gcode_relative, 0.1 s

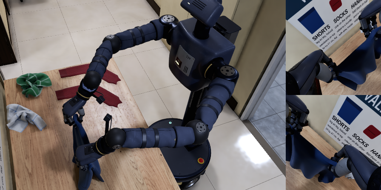R 719 34 1045, 6 11 -99, 100 7 7, 4, tips 18 31 124, 22 49 125, 4 50 124, -13 48 122, -28 49 109. L 748 216 1046, 2 -12 -99, -93 36 -7, 3, tips 16 -29 124, 21 -47 124, 4 -47 124, -13 -47 121, -27 -49 110. Base. Camera 891 766 2046, -39 -55 -74, -85 52 6

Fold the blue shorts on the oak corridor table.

T1 G91 G1 X-5.3 Y0.7 Z-3.9 A0.1 B-0.5 C-0.2 S0.0
T2 G91 G1 X-5.3 Y0.9 Z-4.4 A-0.1 B-0.5 C0.0 S0.0
